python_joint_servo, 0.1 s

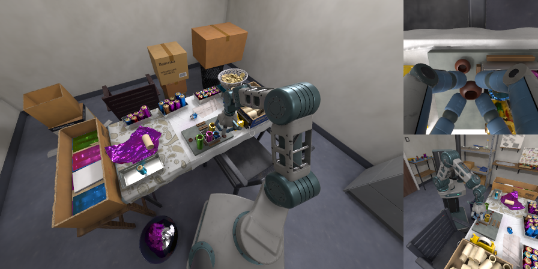R joints 17 -56 30 101 -1 46 -53, 539 218 105, 4 4 -100, -5 100 4, 24, tips 0 -21 157, 21 0 157, 0 22 157, -22 0 157. Torso joints 543. Base. Head 19 54. Camera 9 186 765, 56 19 -81, 32 -95 0
arm.servo_j([0.298, -0.986, 0.515, 1.763, -0.009, 0.806, -0.925])
arm.gripper.move(0.024)
arm.move_thumb(0.000, -0.021, 0.157)
arm.move_index(0.021, 0.000, 0.157)
arm.move_middle(0.000, 0.022, 0.157)
arm.move_ring(-0.022, 0.000, 0.157)
torso.move(0.543)
base.move(0.000, 0.000, 0.000)
head.move(0.323, 0.945)

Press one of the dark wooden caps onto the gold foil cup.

arm.servo_j([0.218, -0.979, 0.507, 1.715, 0.001, 0.908, -0.860])
arm.gripper.move(0.009)
arm.move_thumb(0.000, -0.014, 0.154)
arm.move_index(0.009, 0.000, 0.152)
arm.move_middle(0.000, 0.010, 0.152)
arm.move_ring(-0.012, 0.000, 0.152)
